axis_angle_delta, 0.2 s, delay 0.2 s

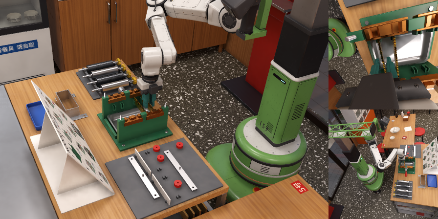R 684 -36 918, 0 0 -100, 100 1 0, 20. Base. Camera 1322 1177 1953, -40 -68 -61, -88 46 6

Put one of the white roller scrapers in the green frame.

position: 0.7 1.2 4.9
base: 0.0 0.0 0.0
